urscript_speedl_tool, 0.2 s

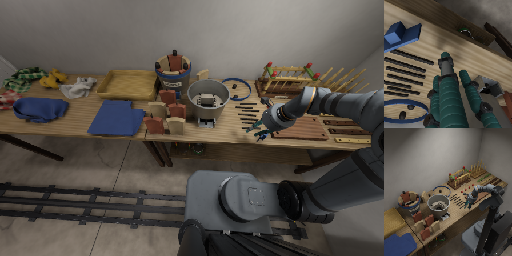R 315 562 348, -13 96 25, -40 18 -90, 39. Base. Camera 675, 0 84 54, 100 0 0

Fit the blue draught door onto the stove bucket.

speedl(in_tool([0.079, -0.027, -0.009, -0.05, -0.04, 1.30]), a=5)
rq_move(178)
set_base([0.000, 0.000, 0.00])
